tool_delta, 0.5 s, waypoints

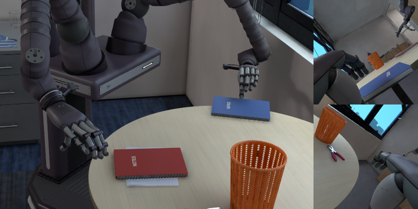R -165 717 1165, 24 94 -24, 67 -34 -66, 114, tips 15 -48 120, 21 133 124, 4 134 124, -13 134 119, -31 134 100. L 357 822 1821, -12 62 -77, 10 78 61, 75, tips 15 3 140, 21 -87 141, 4 -87 141, -12 -88 136, -28 -91 121. Camera 1589, 2 43 90, 100 -4 0

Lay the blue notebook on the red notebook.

R500500500500501500500t501499499i500500500m500500500r500500500l500500500 L499496517507500500482t500488501i500508500m500507500r500508500l500509500
